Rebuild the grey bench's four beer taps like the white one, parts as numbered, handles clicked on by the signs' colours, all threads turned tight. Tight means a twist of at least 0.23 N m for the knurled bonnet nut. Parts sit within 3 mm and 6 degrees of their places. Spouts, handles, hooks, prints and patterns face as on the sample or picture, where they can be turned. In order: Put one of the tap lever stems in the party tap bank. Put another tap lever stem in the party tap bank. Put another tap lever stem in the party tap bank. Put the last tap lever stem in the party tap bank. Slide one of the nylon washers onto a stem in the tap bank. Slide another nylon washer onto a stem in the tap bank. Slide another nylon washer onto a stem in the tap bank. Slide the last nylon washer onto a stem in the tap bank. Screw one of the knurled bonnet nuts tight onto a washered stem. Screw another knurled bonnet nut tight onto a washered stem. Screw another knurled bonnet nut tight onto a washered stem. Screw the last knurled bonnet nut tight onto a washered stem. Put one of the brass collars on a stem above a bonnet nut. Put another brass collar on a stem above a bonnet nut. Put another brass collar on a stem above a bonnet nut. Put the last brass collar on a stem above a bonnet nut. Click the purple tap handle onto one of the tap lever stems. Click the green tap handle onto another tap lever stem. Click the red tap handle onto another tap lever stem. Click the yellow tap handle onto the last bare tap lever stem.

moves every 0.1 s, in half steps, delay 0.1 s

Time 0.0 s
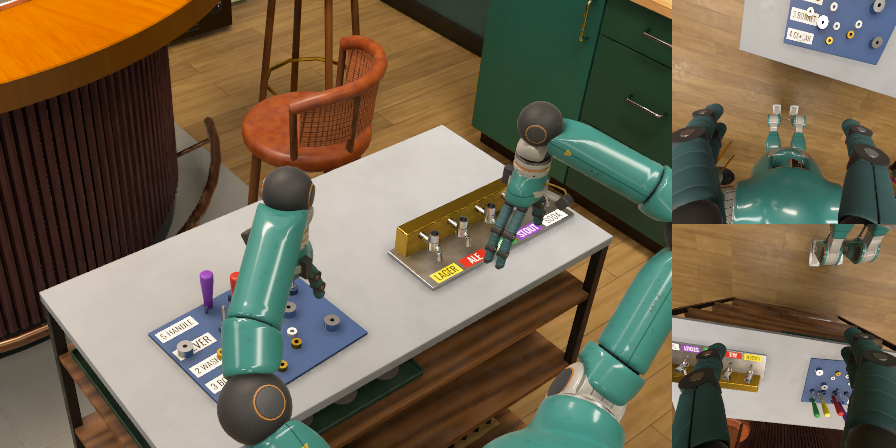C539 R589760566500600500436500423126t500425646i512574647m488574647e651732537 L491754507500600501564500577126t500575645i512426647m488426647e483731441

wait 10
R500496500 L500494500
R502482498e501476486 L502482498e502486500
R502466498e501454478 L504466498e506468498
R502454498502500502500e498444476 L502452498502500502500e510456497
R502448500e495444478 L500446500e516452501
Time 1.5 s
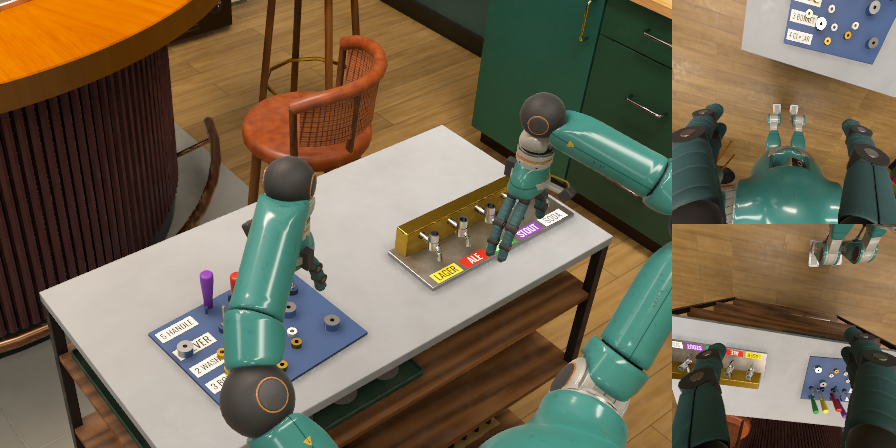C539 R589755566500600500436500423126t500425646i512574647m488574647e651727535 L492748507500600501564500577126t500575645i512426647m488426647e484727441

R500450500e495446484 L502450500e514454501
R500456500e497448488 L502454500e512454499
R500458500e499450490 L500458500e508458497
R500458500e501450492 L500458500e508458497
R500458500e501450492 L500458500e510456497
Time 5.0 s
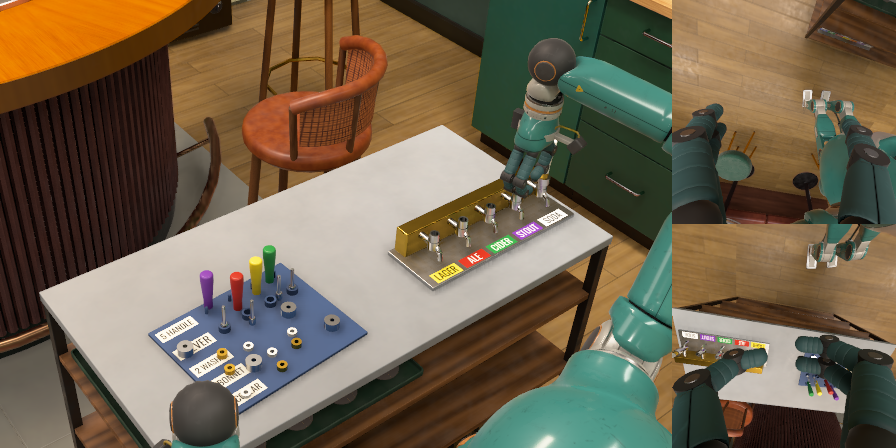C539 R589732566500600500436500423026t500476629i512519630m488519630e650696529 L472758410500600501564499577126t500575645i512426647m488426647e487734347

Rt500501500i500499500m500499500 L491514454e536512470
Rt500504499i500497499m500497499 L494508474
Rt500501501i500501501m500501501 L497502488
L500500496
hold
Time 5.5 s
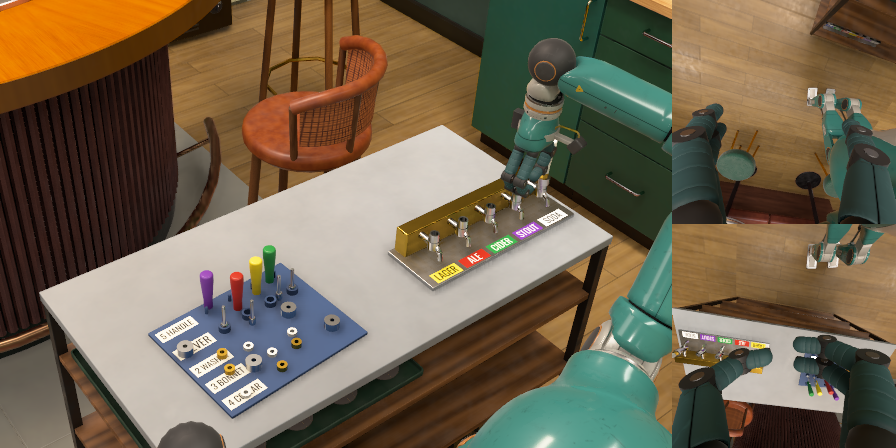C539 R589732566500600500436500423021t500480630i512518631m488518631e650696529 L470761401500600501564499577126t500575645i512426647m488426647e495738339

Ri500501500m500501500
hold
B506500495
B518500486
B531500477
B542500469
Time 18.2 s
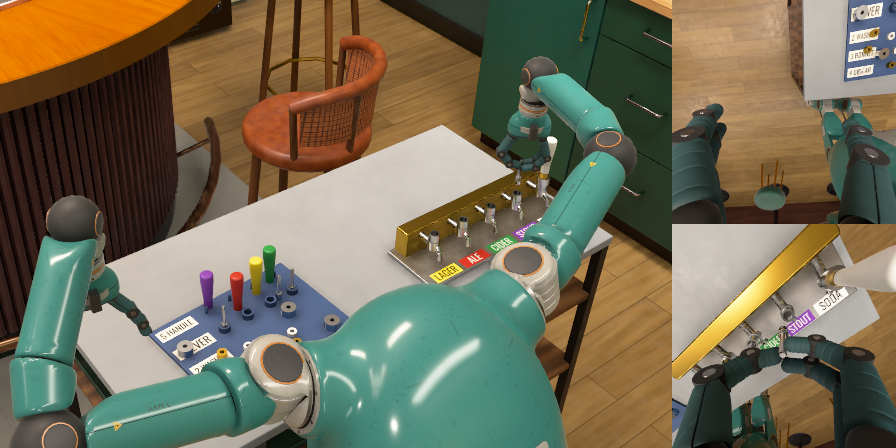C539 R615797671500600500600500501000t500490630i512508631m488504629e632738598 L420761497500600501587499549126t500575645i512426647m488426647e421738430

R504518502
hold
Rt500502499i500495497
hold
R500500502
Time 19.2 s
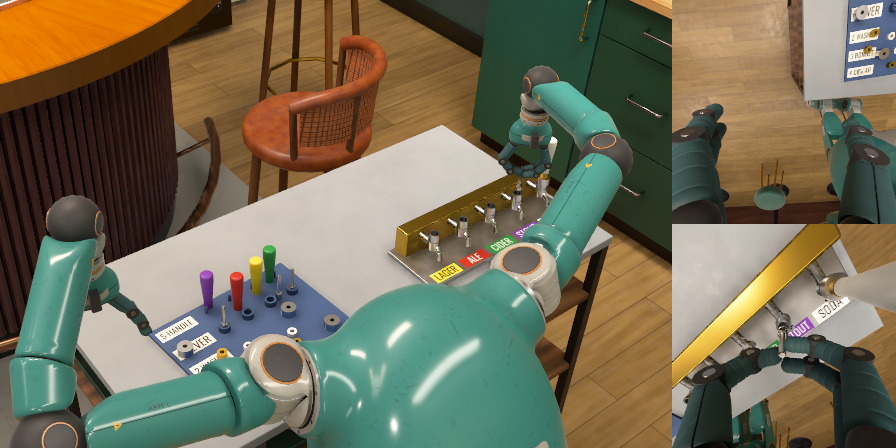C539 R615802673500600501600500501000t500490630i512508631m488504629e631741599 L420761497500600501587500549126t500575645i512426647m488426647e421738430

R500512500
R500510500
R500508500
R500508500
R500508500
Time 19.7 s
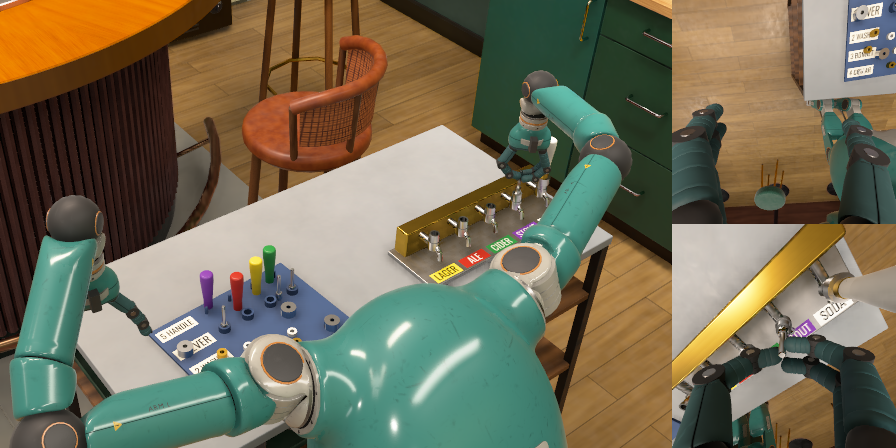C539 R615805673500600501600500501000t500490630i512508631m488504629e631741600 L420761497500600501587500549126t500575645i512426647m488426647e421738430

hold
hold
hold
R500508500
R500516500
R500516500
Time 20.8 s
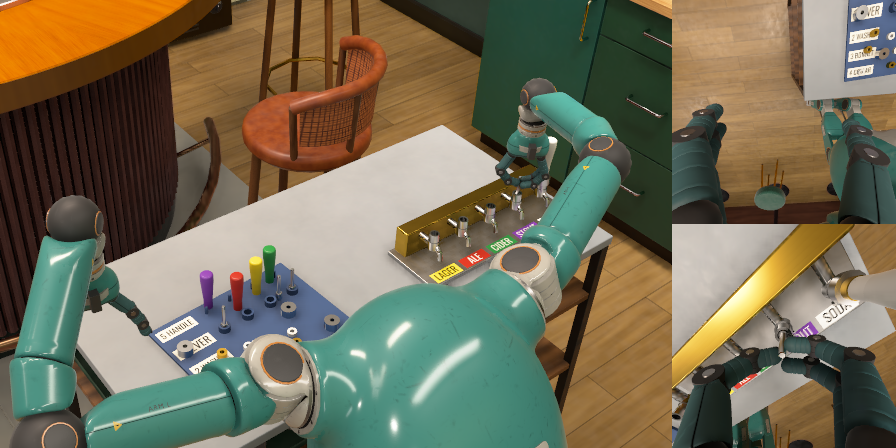C539 R615809673500600501600500501000t500489630i512509631m488505629e631743600 L420761497500600501587499549126t500575645i512426647m488426647e421738430

Rt500495500i500505500m500505500
Rt500494500i500507500m500510501
Rm500509501
Rm500507501
Rt500499499
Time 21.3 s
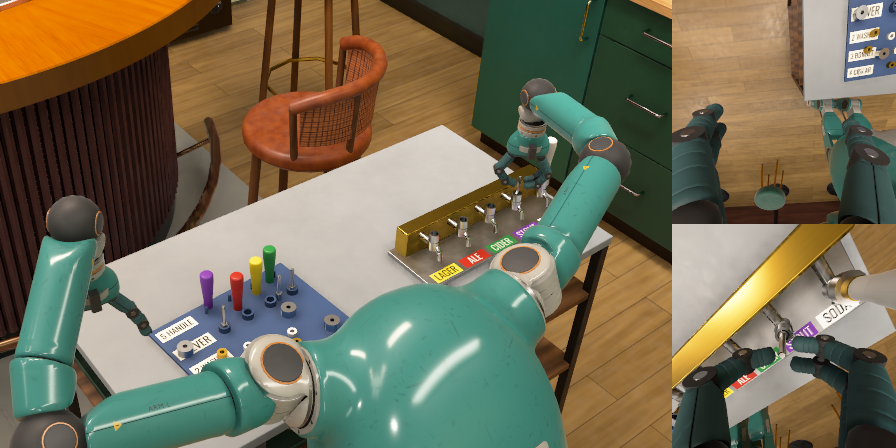C539 R615809673500600501600500501017t500482630i512517631m488516630e631743600 L420761497500600501587500549126t500575645i512426647m488426647e421738430

hold
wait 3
R500482500t500498500i500502499m500502500
R496462498
R481454489
R459460479498496500500
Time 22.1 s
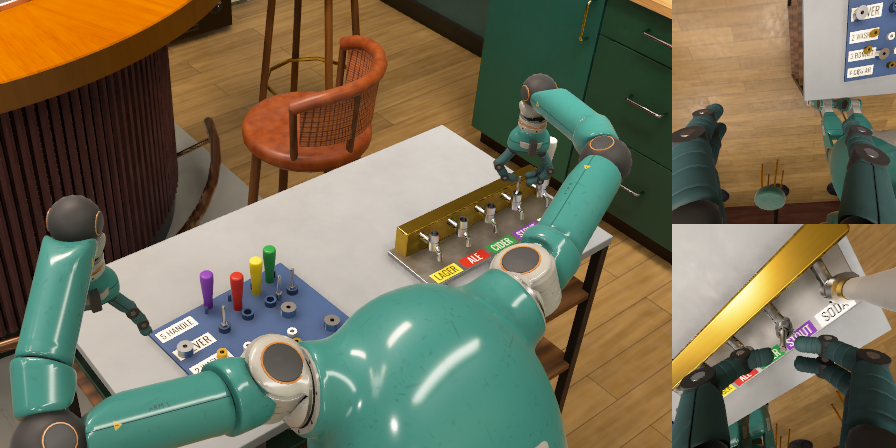C539 R615805673500600501600500501020t500481629i512518630m488518631e631741600 L420761497500600501587500549126t500575645i512426647m488426647e421738430

R430478464498486500500
R407498452500478500500
R396508444500468500500
R392512443500458500500e490494505
R390516443500452500500e479490511
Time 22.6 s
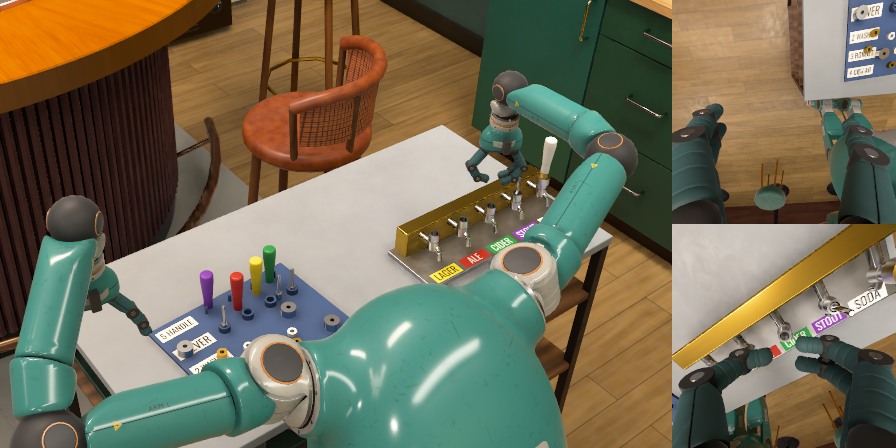C539 R595801662500600500599500517022t500480629i512519630m488519631e633739598 L420761497500600501587500549126t500575645i512426647m488426647e421738430

R390516445498452500500e471498518
R390514445498452500500e465504522
R392516443498452500500e457504525
R392514443500452502500e451500525
R392514445500452502500
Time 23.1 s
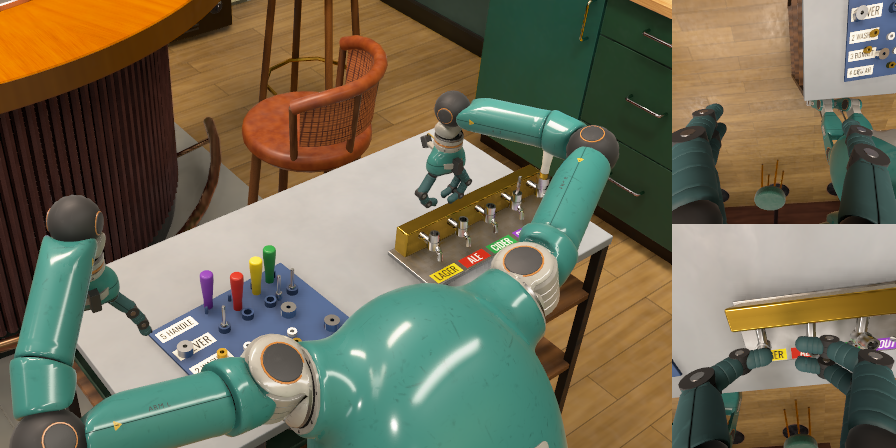C539 R562806646501600500578499563022t500480629i512519630m488519631e621738605 L420761497500600500587500549126t500575645i512426647m488426647e421738430

R392512445500450502500
R392516443500450500500
R392514443500452500500
R392514445500452500500e413508522
R392514445500452500500e407506516
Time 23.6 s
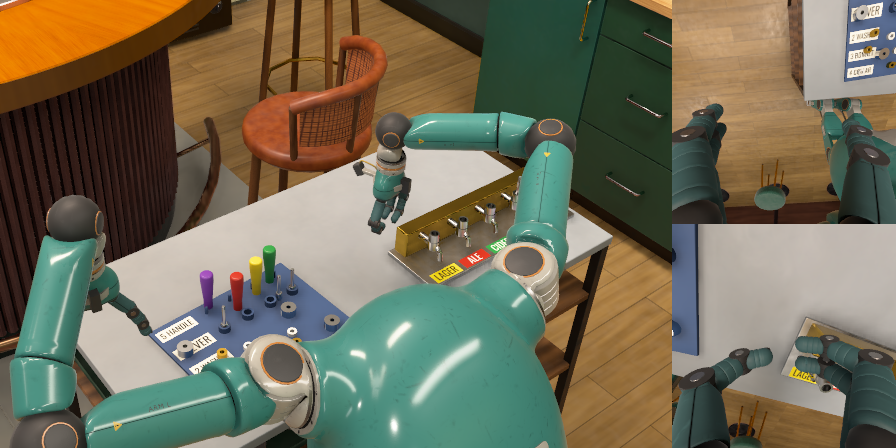C539 R535809632500600501545499589022t500480629i512519630m488519631e605740611 L420761497500600501587500549126t500575645i512426647m488426647e421738430

R392514443500454500500e402508510
R394514445500458500500e402512504
R396514446500466502500e402516498
R407512452498478502500e411512492
R423510459500486502500
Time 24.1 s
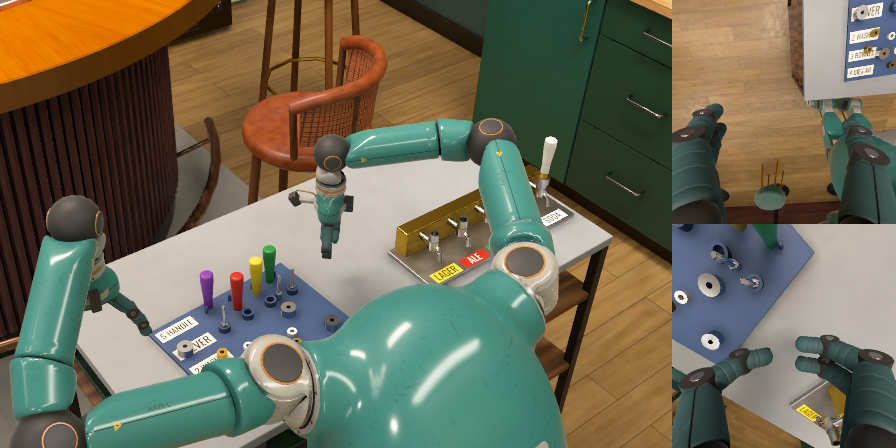C539 R505813617501600501506499600022t500480629i512519630m488519631e578743613 L420761497500600500587500549126t500575645i512426647m488426647e421738430

R446508471
R465506482500498500500
R483502491
R496500496
hold
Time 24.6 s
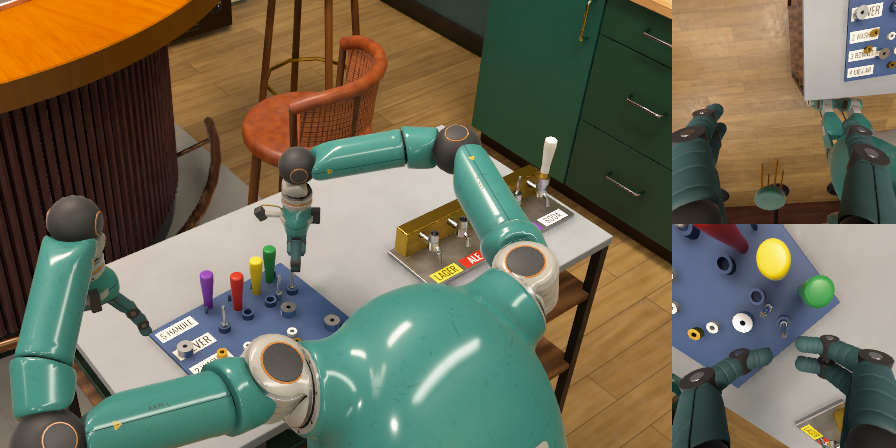C539 R491815610500600501499499600022t500480629i512519630m488519631e565745611 L420761497500600501587500549126t500575645i512426647m488426647e421738430

hold
R500510502
R500520502
R500530502
R500534502
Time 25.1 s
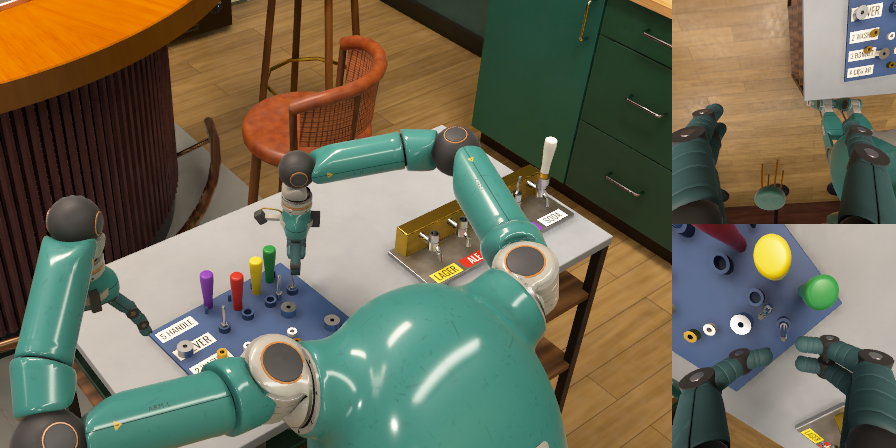C539 R491818610500600501500499600022t500480629i512519630m488519631e565747611 L420761497500600501587499549126t500575645i512426647m488426647e421738430

R500534502
R500530500t500505500i500496500m500496500
R500520500t500506500i500495500m500495500
R500510500m500495500
R500504500t500503500i500495500m500495500
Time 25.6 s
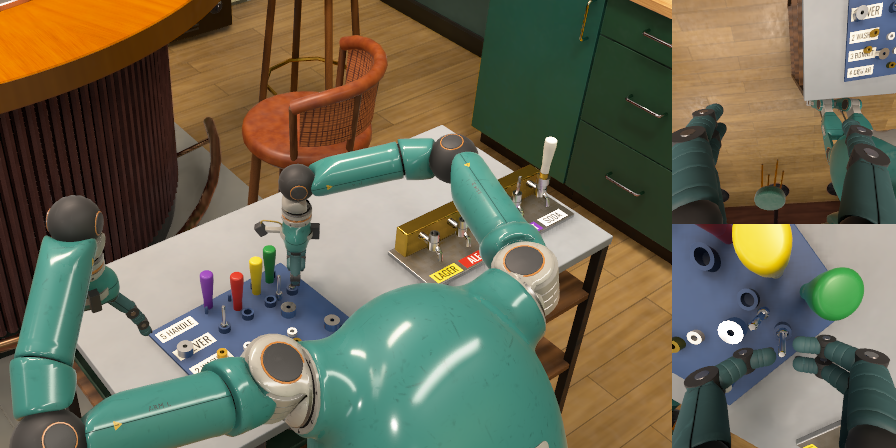C539 R491825611500600501500499600014t500484629i512516630m488515631e564750611 L420761497500600501587500549126t500575645i512426647m488426647e421738430

Rt500502500i500495500m500495500
Rt500503500i500495500m500495500
Rt500503500i500495500m500495500
Rt500504500i500495500m500495500
Rt500504500i500495500m500495500
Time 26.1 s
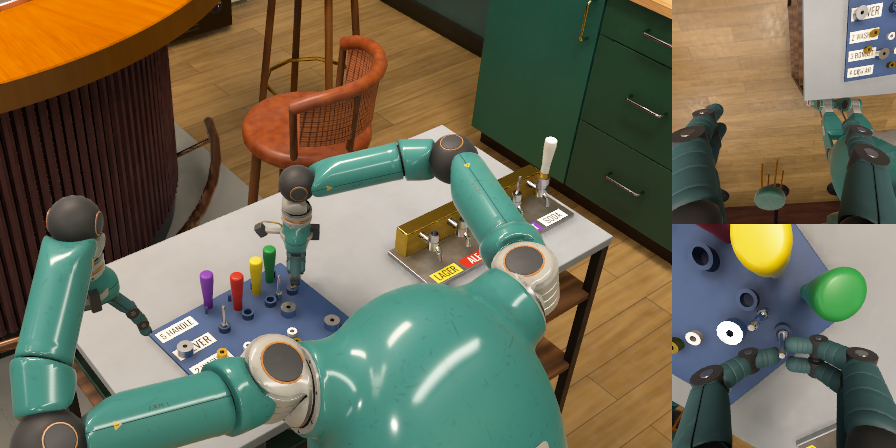C539 R491825611500600501499499600002t500489630i512509631m488508631e564751611 L420761497500600501587500549126t500575645i512426647m488426647e421738430

Rt500499500i500500499m500500499
Rt500501498i500499498m500499498
R500500500m500500499
R500490500t500503498i500497499m500498499
R500476500t500502499m500499500
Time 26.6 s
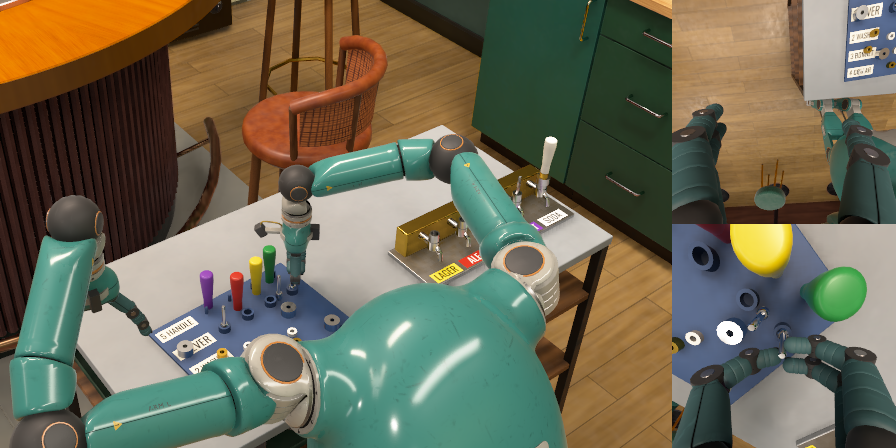C539 R491825611500600501499499600001t500489629i512508630m488506629e564751611 L420761497500600501587500549126t500575645i512426647m488426647e421738430

R504462502
R514454507
R541460519
R566470532
R583476541
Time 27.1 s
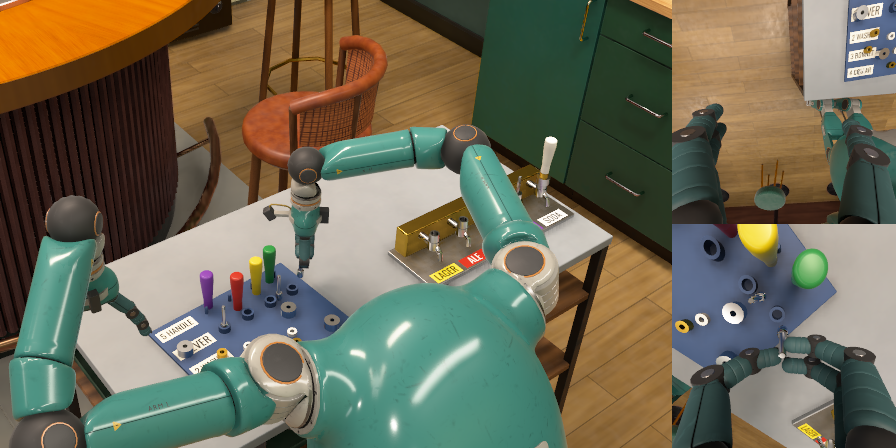C539 R500814615500600501500499600000t500489629i512508630m488505629e574745613 L420761497500600501587499549126t500575645i512426647m488426647e421738430

R593476546e591478506
R595478546
R593478546
R593478544
R595478546
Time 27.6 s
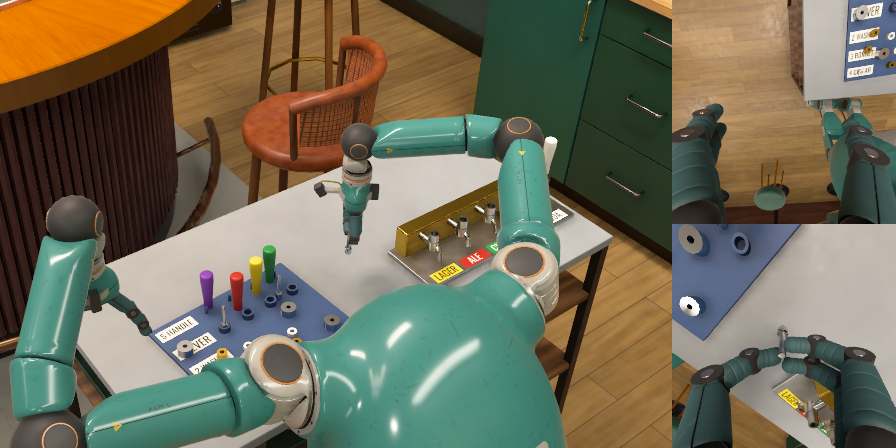C539 R523809626500600501500499600000t500489629i512508630m488505629e594741613 L420761496500600501587499549126t500575645i512426647m488426647e421738430

R593478546
R593478546e573488479
R593478544e568484474
R595478546
R595478546
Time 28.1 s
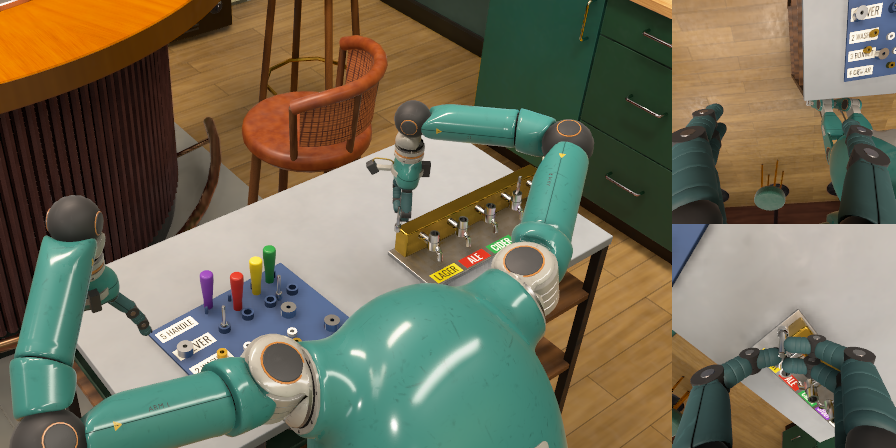C539 R552802639500600500500500600000t500489629i512508630m488505629e619738606 L420761497500600501587499549126t500575645i512426647m488426647e421738430

R593480546
R593478546
R593478546
R593478544
R593478544
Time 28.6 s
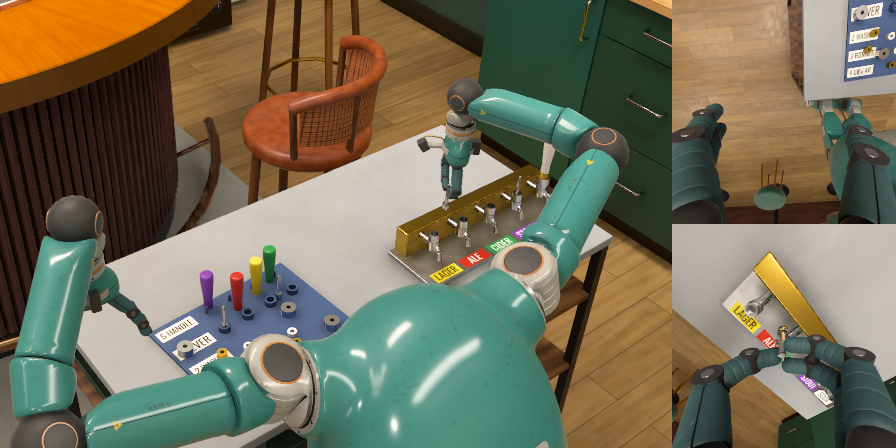C539 R575797650500600500500500600000t500489629i512508630m488505629e629738600 L420761497500600501587499549126t500575645i512426647m488426647e421738430

R595482546502500498500
R593490546
R579508539
R562524530
R537532518e504504498
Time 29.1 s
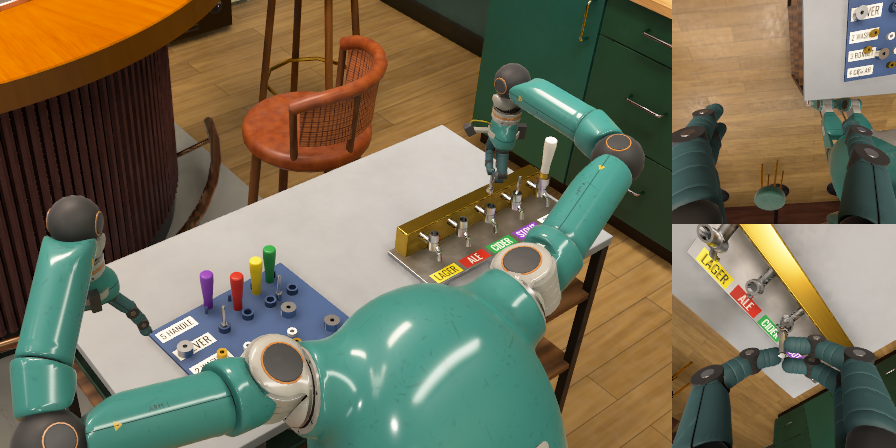C539 R601796662500600500500500600000t500489629i512508630m488505629e636739596 L420761497500600501587499549126t500575645i512426647m488426647e421738430

R514530507e502500498
R502518502
hold
hold
hold
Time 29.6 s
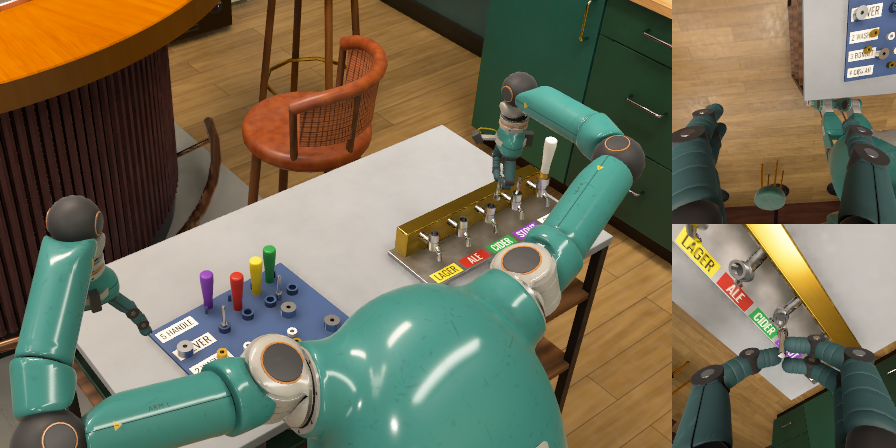C539 R603801663501600500500500600000t500489629i512508630m488505629e636739596 L420761497500600501587499549126t500575645i512426647m488426647e421738430

R494504498
R486508497
R486510497498500498500
R492512499
R496512498
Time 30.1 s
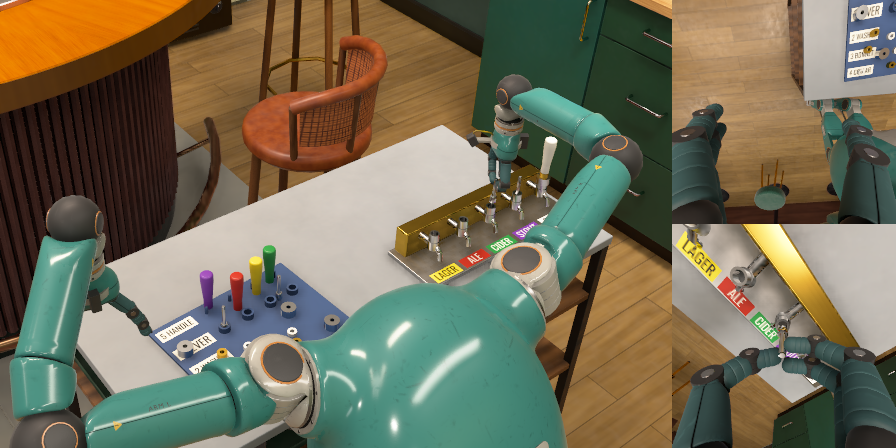C539 R600802662502600500499500600000t500489629i512508630m488505629e635739596 L420761497500600501587500549126t500575645i512426647m488426647e421738430

R500510500
R500510500
R500510500
R500508500
R500506500
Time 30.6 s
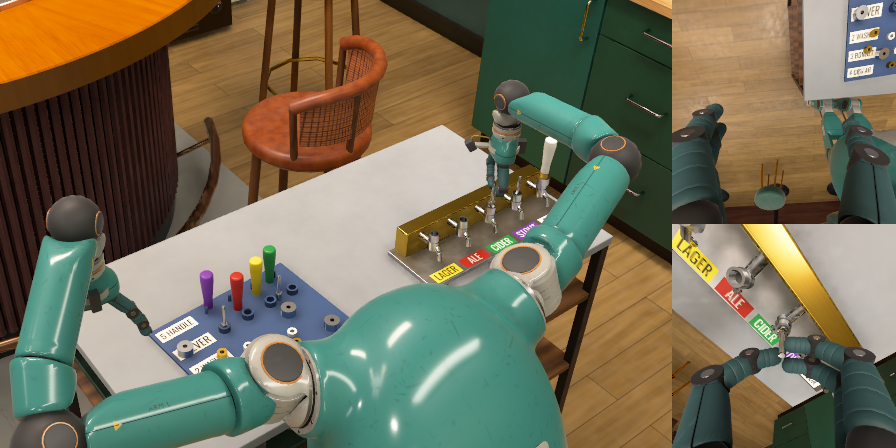C539 R600805662502600499500501600000t500489629i512508630m488505629e635740597 L420761497500600501587500549126t500575645i512426647m488426647e421738430

hold
hold
R500500500
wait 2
R500508500t500501500i500496498
R500516500
R500518500
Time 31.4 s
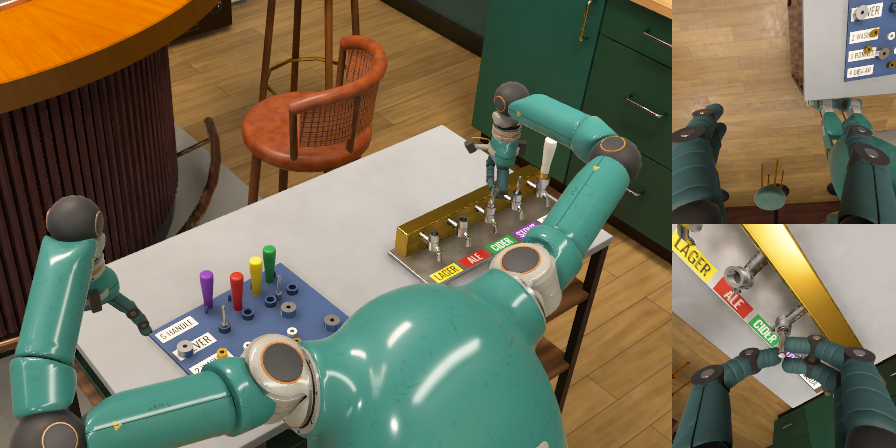C539 R600807662502600500500500600000t500489629i512508630m488505629e635740597 L420761497500600501587500549126t500575645i512426647m488426647e421738430

R500514500i500498498
Rt500501500i500499500
Rt500499500i500501500m500501500
Rt500498500i500503500m500503500
Rt500496500i500504500m500504500
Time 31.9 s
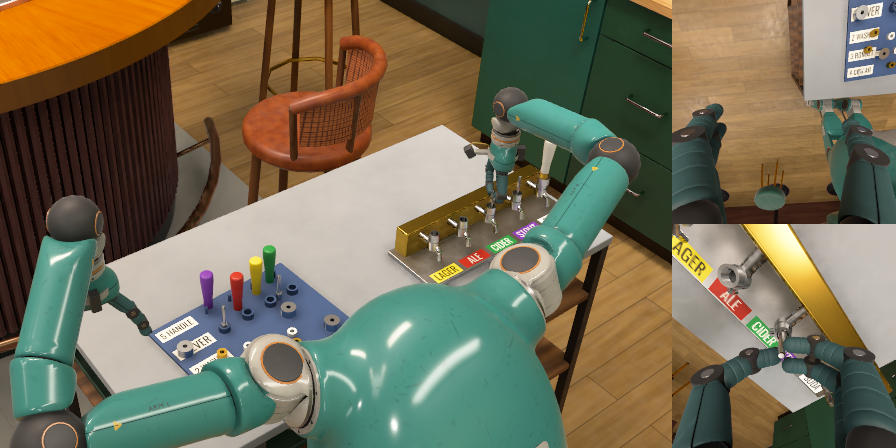C539 R600809662502600500500500600001t500489630i512508630m488505629e634741597 L420761497500600501587499549126t500575645i512426647m488426647e421738430

Rt500495500i500505500m500505500
Rt500494500i500507501m500509501
Rt500496500i500506500m500508501
hold
Ri500502500
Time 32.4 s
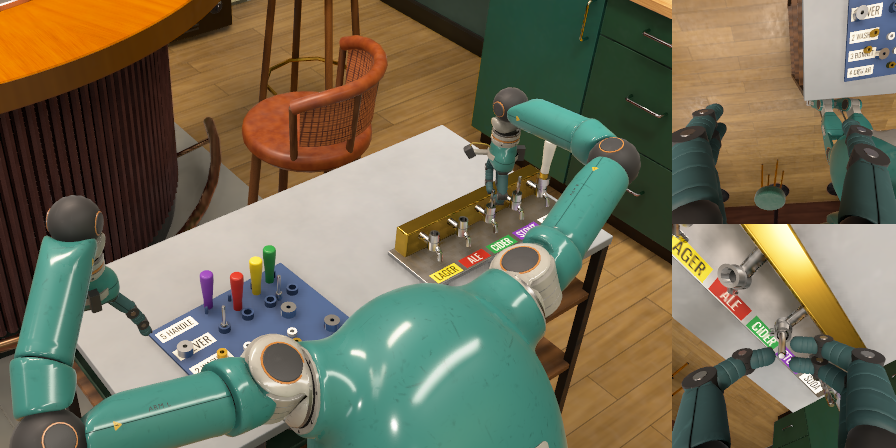C539 R600809662502600500500500600015t500482630i512515631m488514630e634741597 L420761497500600501587500549126t500575645i512426647m488426647e421738430

Rm500502500
hold
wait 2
R500482500
R498464498t500499500i500502500m500502500
R485456491
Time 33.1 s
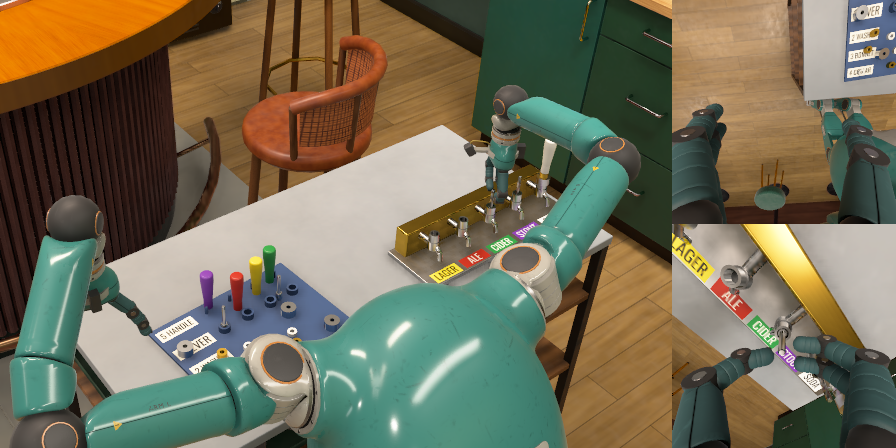C539 R600807662501600500500500600019t500481630i512517631m488517630e635741597 L420761497500600501587500549126t500575645i512426647m488426647e421738430

R467460482500502500500m500501500
R442476470500504500500
R421494459500508500500
R411506454500512500500e481494511
R407512452500516502500e473496518
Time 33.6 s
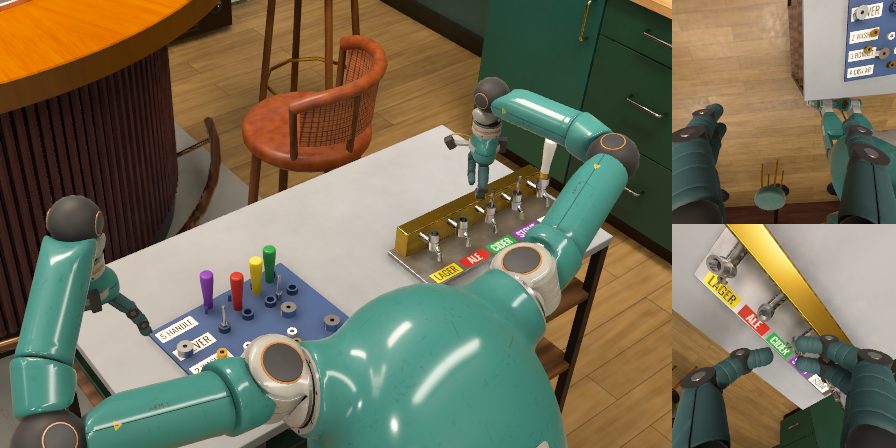C539 R583801653502600500506500600021t500481630i512519631m488519630e632738598 L420761497500600500587500549126t500575645i512426647m488426647e421738430

R407514452498518502500e467496520
R409514452498520502500e465502522
R409514452500520500500e457502525
R409512452500520500500
R407512452500520502500
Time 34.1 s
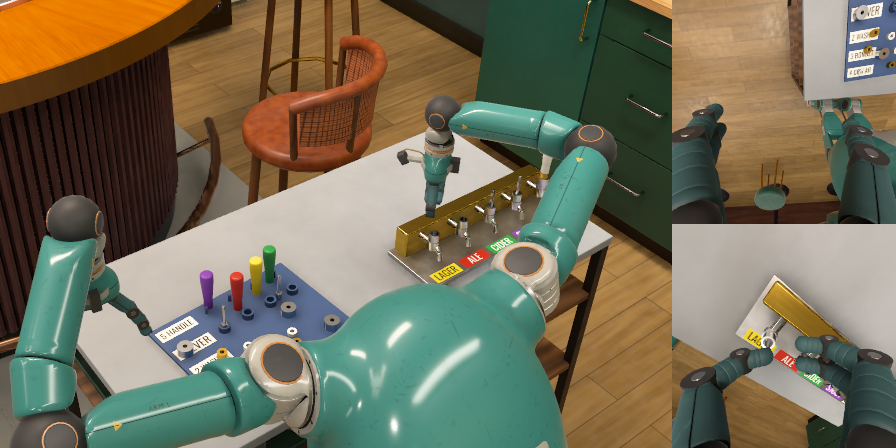C539 R557804640501600500524500597021t500481630i512519631m488519630e622738604 L420761497500600501587500549126t500575645i512426647m488426647e421738430

R409514452500520502500
R409514452500520500500
R409512454500520500500e431500522
R409512452500520502500e427500519
R409512452500520502500e421506517
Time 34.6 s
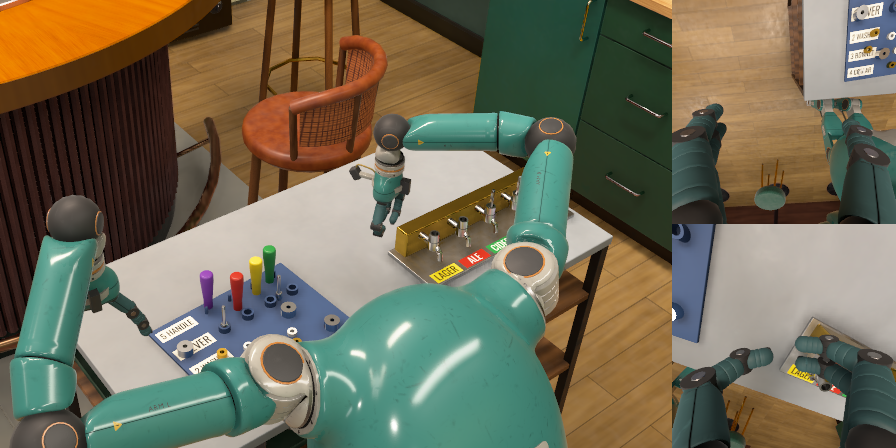C539 R532808628501600501541499591021t500481630i512519631m488519630e604739611 L420761497500600501587500549126t500575645i512426647m488426647e421738430

R409514452500520502500e419506513
R409516452500520500500e416508509
R407512452500520500500e412508504
R409512452500518502500e412506498
R409512452500516502500e411506492
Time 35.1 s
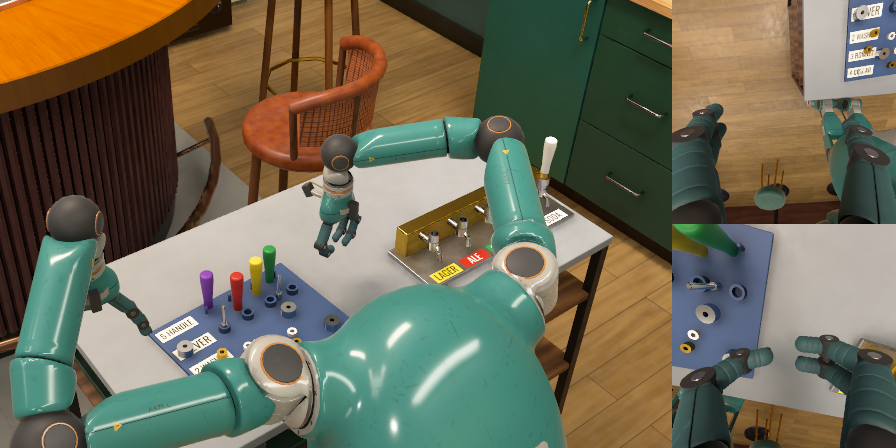C539 R509811616501600501556499583021t500481630i512519631m488519630e585741613 L420760497500600501587500549126t500575645i512426647m488426647e421738430

R411514454500514500500e413512487
R419512459500510500500e421510483
R432510464e435508482
R452506473500502502500e451504485
R469506482
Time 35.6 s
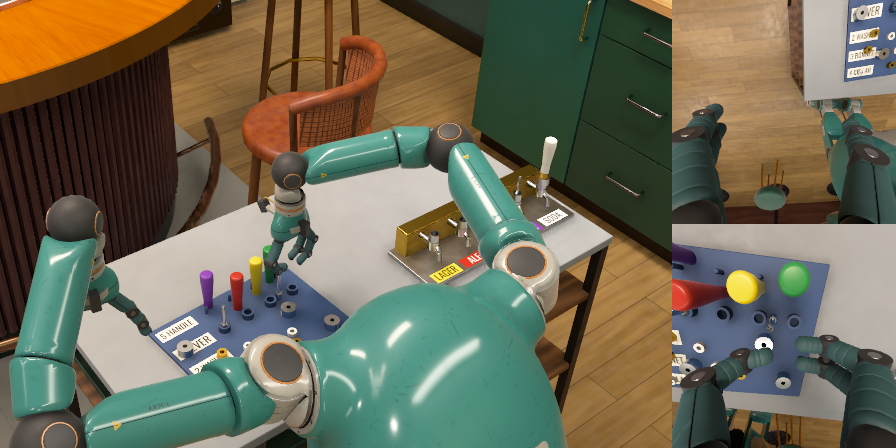C539 R487814605501600501563499577021t500481630i512519631m488519630e562743609 L420761497500600500587500549126t500575645i512426647m488426647e421738430

R484500493
hold
hold
hold
R502510502
R502520502
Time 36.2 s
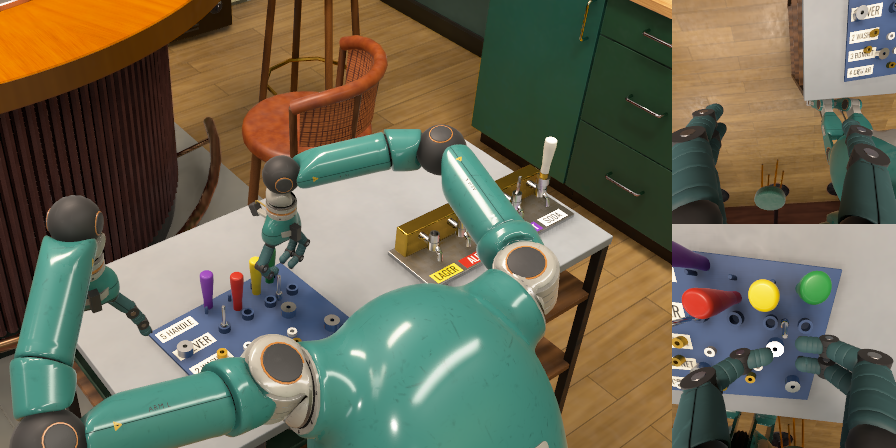C539 R484815603500600501564499577021t500481630i512519631m488519630e557744608 L420761497500600501587500549126t500575645i512426647m488426647e421738430

R502530502
R500534502
R500534502
R500528500t500505500i500496500m500496500
R500520500i500495500m500495500
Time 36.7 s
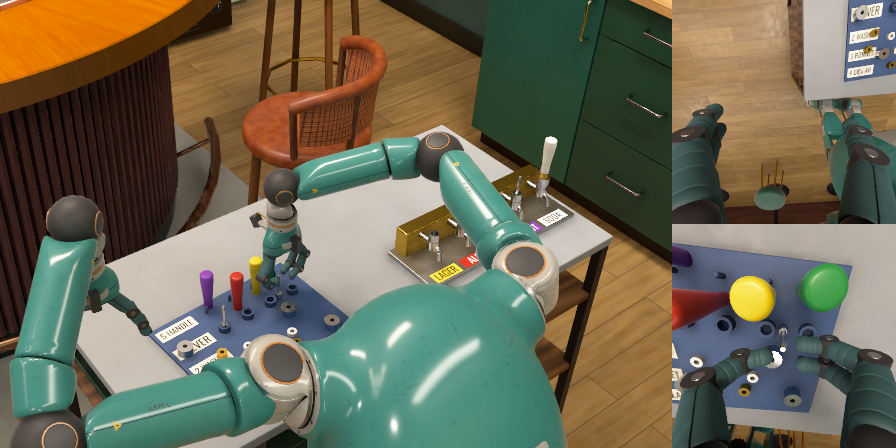C539 R484824604500600501564499577020t500481630i512518631m488518630e557749609 L420761497500600501587500549126t500575645i512426647m488426647e421738430

R500512500t500505500i500495500m500495500
Rt500503500i500495500m500495500
Rt500503500i500495500m500495500
Rt500503500i500495500m500495500
Rt500504500i500495500m500495500
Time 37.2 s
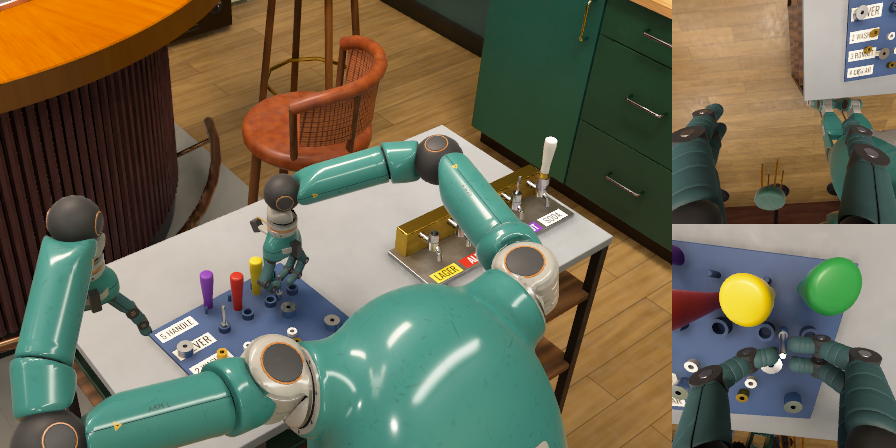C539 R484825604500600501564499577007t500487630i512511631m488511631e557750609 L420761497500600501587500549126t500575645i512426647m488426647e421738430

Rt500504500i500495500m500495500
Rt500504500i500495500m500495500
Rt500500499i500499499m500500499
Rt500501498i500498498m500500499
R500500502
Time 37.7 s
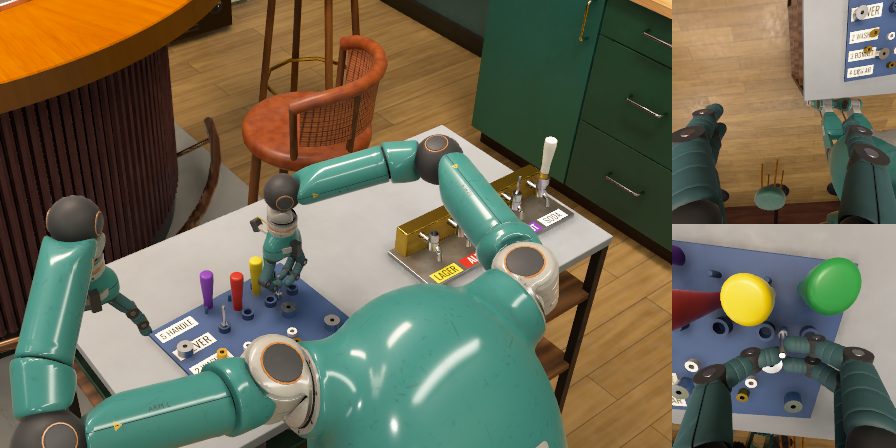C539 R484825604500600501564499577001t500489630i512508631m488506630e557750609 L420761497500600501587500549126t500575645i512426647m488426647e421738430

R500488500t500503498i500496498m500498500
R502474502
R514464507
R533464514
R560466526
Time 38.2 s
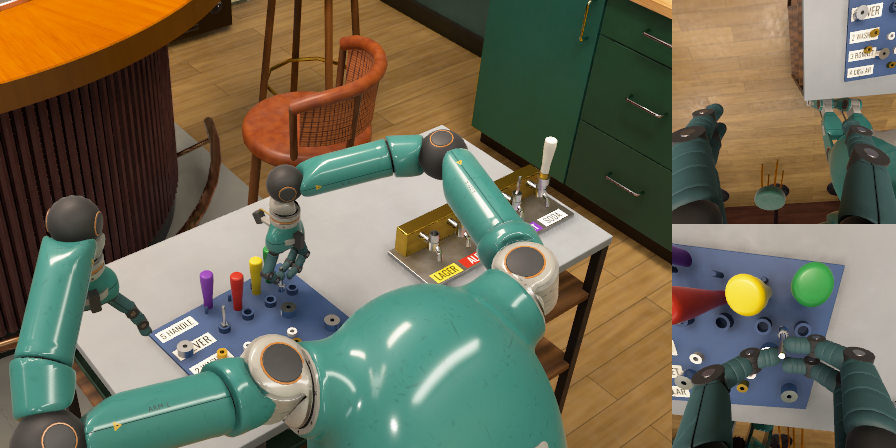C539 R487820605500600501564499577000t500490630i512508631m488505630e559747609 L420761496500600501587499549126t500575645i512426647m488426647e421738430

R582472537
R595476542
R599478544e597480510
R599478544e596476502
R599478544
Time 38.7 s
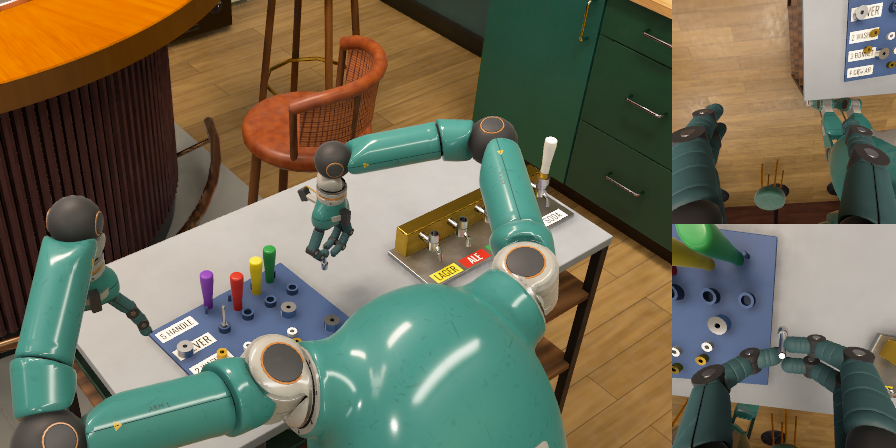C539 R511812615500600501564499577000t500490630i512508631m488505630e581741613 L420761497500600501587499549126t500575645i512426647m488426647e421738430

R597476544500500498500
R599478544
R599478546
R597478544
R597478544
